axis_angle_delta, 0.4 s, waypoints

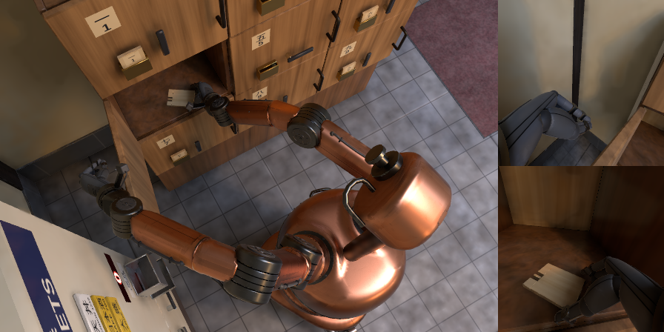R 685 174 12, 34 52 -78, 84 -54 1, 52, tips 12 -5 105, 12 83 106, 5 36 62, -9 34 55. L 458 487 374, 69 -38 -61, -47 -88 0, 0, tips 12 -35 104, 15 -43 106, 5 -37 58, -8 -35 51. Camera -31 324 1471, 27 -13 -95, -48 -88 -1

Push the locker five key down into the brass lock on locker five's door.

right position: 0.0 0.1 -0.5; rotation: -0.12 -0.12 -0.98 0.4; gripper: 5.1; thumb: 0.0 0.1 -0.1; index: 0.0 0.0 0.0; middle: 0.0 0.0 0.0; ring: 0.0 0.0 0.0
left position: 0.0 0.0 0.0; thumb: 0.1 -0.4 -0.1; index: 0.1 0.4 -0.1; middle: 0.0 0.0 0.0; ring: 0.0 0.0 0.0
